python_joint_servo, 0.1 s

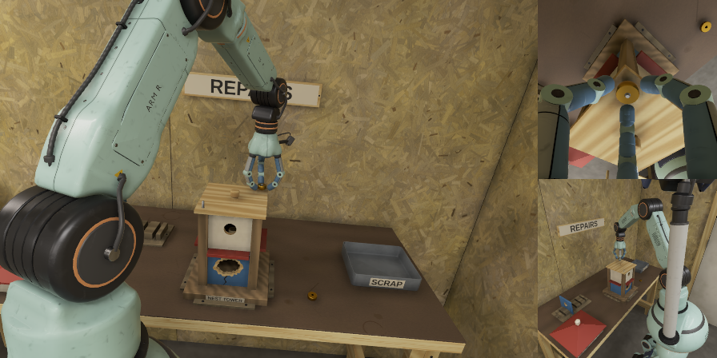R joints 24 25 92 3 56 145, 471 -212 270, 0 -1 -100, -99 -17 0, 32, tips 0 -24 147, 21 12 146, -21 12 147. Torso joints 280. Base. Camera -339 -224 610, 93 -1 -37, 3 -100 9
arm.servo_j([0.417, 0.433, 1.610, 0.055, 0.972, 2.527])
arm.gripper.move(0.032)
arm.move_thumb(0.000, -0.024, 0.147)
arm.move_index(0.021, 0.012, 0.146)
arm.move_middle(-0.021, 0.012, 0.147)
torso.move(0.280)
base.move(0.000, 0.000, 0.000)

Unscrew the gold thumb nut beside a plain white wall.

arm.servo_j([0.417, 0.433, 1.611, 0.055, 0.971, 2.540])
arm.gripper.move(0.033)
arm.move_middle(-0.021, 0.012, 0.146)
